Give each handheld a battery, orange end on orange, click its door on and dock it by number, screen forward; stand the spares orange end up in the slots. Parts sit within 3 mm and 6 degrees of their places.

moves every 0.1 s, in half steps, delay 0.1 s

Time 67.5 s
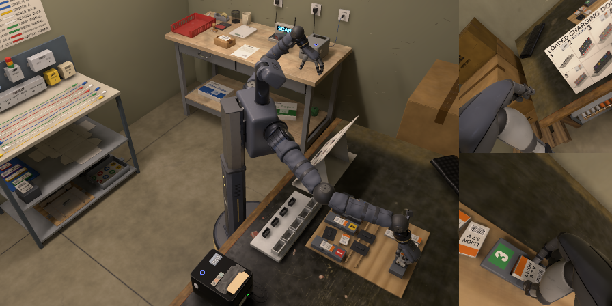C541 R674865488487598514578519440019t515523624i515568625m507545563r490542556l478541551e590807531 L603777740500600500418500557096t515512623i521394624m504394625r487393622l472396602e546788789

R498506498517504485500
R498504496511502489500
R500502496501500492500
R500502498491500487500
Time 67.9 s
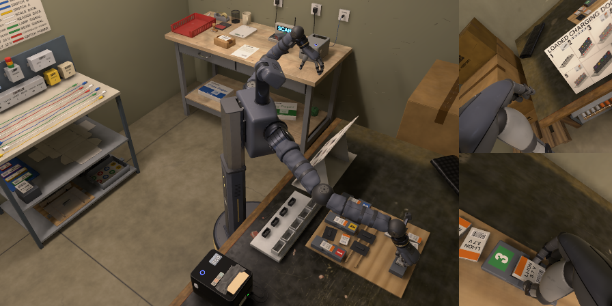C541 R675866488495597522578518440019t515523624i515568625m507545563r490542556l478541551e589808531 L603777740500600500418500557096t515512623i521394624m504394625r487393622l472396602e546788789

R498504502485502483500
R494508503487500483500
R495512506491500487500
R498510504
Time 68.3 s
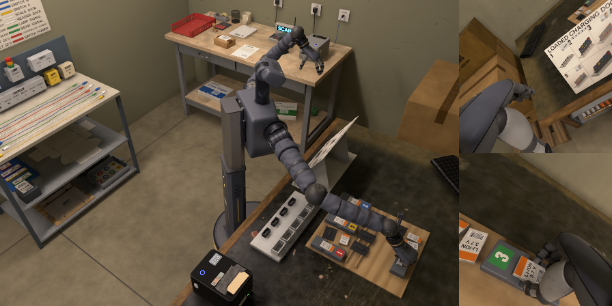C541 R674868488506599514579504439019t515523624i515568625m507545563r490542556l478541551e580803526 L603777740500600500418500557096t515512623i521394624m504394625r487393622l472396602e546788789

R500506502
hold
R500500500500500498500
hold
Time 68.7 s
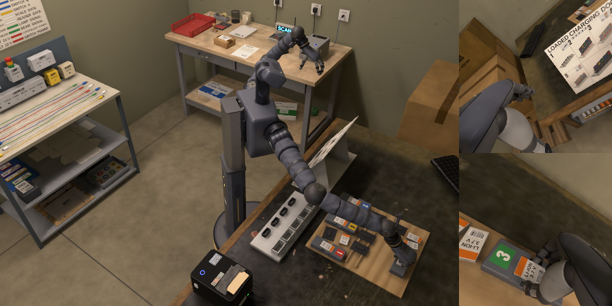C541 R674869488508599513579502439019t515523624i515568625m507545563r490542556l478541551e579801525 L603777740500600500418500557096t515512623i521394624m504394625r487393622l472396602e546788789

hold
Rt501512497i502488497
R500500500502500500500t500504499i500496499
Rt500499500i500501500
Rt500498500i500502500
